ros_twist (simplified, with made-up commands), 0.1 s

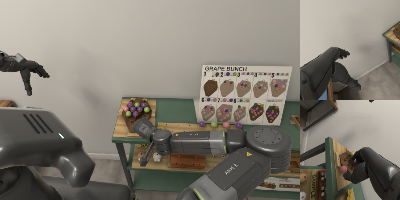R 432 -98 57, 53 7 -85, 42 85 33, 22, tips 15 21 124, 15 72 125, 6 43 74, -10 40 66, -21 39 59. L 465 332 290, 0 0 -100, -100 0 0, 96, tips 15 12 123, 21 -106 124, 4 -106 125, -13 -107 122, -28 -104 102. Base. Camera -26 -205 714, 71 10 -70, 11 -99 -2

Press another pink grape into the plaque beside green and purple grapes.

right_twist: {linear: {x: 0.004, y: -0.001, z: -0.008}, angular: {x: -0.04, y: -0.01, z: 0.02}}
right_gripper: {position: 0.022}
right_thumb: {thumb_x: 0.000, thumb_y: 0.000, thumb_z: 0.000}
right_index: {index_x: 0.000, index_y: 0.000, index_z: 0.000}
right_middle: {middle_x: 0.000, middle_y: 0.000, middle_z: 0.000}
right_ring: {ring_x: 0.000, ring_y: 0.000, ring_z: 0.000}
right_little: {little_x: 0.000, little_y: 0.000, little_z: 0.000}
left_twist: {linear: {x: 0.000, y: 0.000, z: 0.000}, angular: {x: 0.00, y: 0.00, z: 0.00}}
left_gripper: {position: 0.096}
left_thumb: {thumb_x: 0.000, thumb_y: 0.000, thumb_z: 0.000}
left_index: {index_x: 0.000, index_y: 0.000, index_z: 0.000}
left_middle: {middle_x: 0.000, middle_y: 0.000, middle_z: 0.000}
left_ring: {ring_x: 0.000, ring_y: 0.000, ring_z: 0.000}
left_little: {little_x: 0.000, little_y: 0.000, little_z: 0.000}
cmd_vel: {linear: {x: 0.000, y: 0.000}, angular: {z: 0.00}}
